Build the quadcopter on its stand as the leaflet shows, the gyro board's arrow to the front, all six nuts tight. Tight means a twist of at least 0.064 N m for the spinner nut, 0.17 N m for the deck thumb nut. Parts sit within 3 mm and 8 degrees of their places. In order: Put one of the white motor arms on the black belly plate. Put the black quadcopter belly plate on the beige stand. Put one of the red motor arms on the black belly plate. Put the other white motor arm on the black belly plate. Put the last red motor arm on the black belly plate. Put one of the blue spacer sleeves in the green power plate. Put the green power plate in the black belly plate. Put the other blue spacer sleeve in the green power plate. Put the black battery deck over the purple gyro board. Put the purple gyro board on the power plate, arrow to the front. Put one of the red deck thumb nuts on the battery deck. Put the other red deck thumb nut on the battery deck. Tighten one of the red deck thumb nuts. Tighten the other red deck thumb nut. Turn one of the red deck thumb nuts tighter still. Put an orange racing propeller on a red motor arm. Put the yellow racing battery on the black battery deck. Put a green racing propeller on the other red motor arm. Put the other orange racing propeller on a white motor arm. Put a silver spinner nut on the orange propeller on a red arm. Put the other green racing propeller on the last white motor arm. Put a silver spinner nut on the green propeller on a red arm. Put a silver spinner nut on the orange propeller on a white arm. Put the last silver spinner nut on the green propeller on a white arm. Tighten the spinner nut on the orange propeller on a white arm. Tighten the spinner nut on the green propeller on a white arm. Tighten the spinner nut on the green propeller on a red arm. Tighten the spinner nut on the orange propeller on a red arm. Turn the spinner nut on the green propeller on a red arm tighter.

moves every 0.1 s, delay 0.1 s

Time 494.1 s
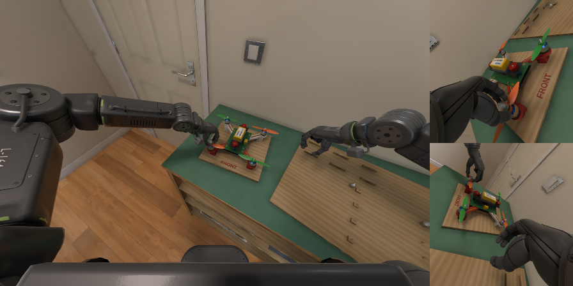C551 R580604322500600500450500587025t512520605i519558605m506558605r492534555l482533549e628560237 L494622346500600500422500438023t513478605i521443605m505441605r492464549l482466544e412551301 E500550

L499498499r500502504l500501505
L499492499
L499484499r500501503
L499473499
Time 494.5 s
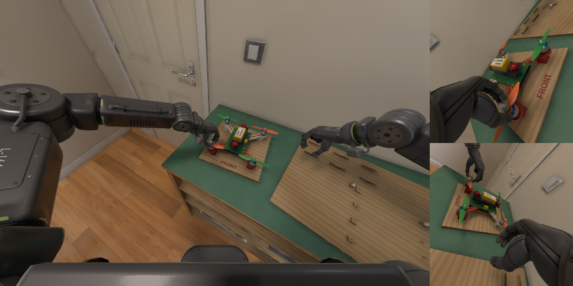C551 R580604322500600500450500587025t512520605i519558605m506558605r492534555l482533549e628560237 L494621346500600500422500438024t513479605i520442605m505442605r492466553l482467549e412550301 E500550

L499467499r500500502l500500501
L499468499
L499475498
L499485499
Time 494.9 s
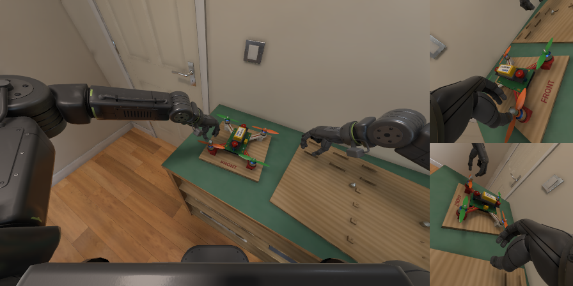C551 R580604322500600500450500587025t512520605i519558605m506558605r492534555l482533549e628560237 L494609346500600500422500438024t513479605i520442605m505442605r492466556l482467550e411545300 E500550

L499493499
hold
hold
hold
